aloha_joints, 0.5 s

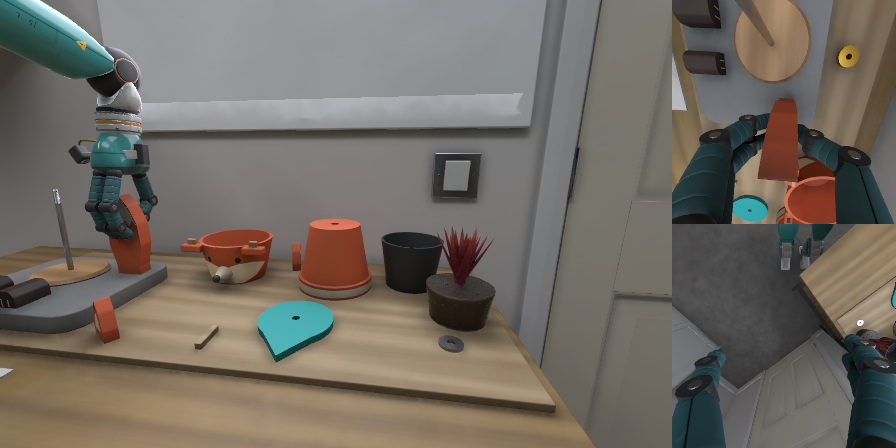R joints 127 57 -74 84 -58 110 152, 418 -136 406, 0 0 -100, 0 100 0, 126, tips 0 -75 146, 12 74 147, -12 74 147. L joints 66 116 -83 85 -64 73 18, 277 655 107, -4 -3 -100, 79 60 -5, 17, tips 0 17 144, 12 -17 146, -12 -17 146. Torso joints 480. Base. Head 46 13. Camera 172 66 227, 68 70 -22, 72 -70 0
[1.151, 2.020, -1.452, 1.488, -1.123, 1.269, 0.317, 0.14, 0.000, 0.017, 0.144, 0.012, -0.017, 0.146, -0.012, -0.017, 0.146, 2.210, 1.004, -1.286, 1.473, -1.017, 1.926, 2.646, 1.00, 0.000, -0.075, 0.146, 0.012, 0.074, 0.147, -0.012, 0.074, 0.147, 0.480, 0.000, 0.000, 0.000, 0.800, 0.226]

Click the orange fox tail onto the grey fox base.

[1.153, 2.030, -1.439, 1.496, -1.124, 1.284, 0.320, 0.02, 0.000, -0.013, 0.127, 0.012, 0.008, 0.135, -0.012, 0.007, 0.135, 2.213, 1.007, -1.284, 1.476, -1.016, 1.928, 2.647, 1.00, 0.000, -0.075, 0.146, 0.012, 0.074, 0.147, -0.012, 0.074, 0.147, 0.480, 0.000, 0.000, 0.000, 0.798, 0.226]
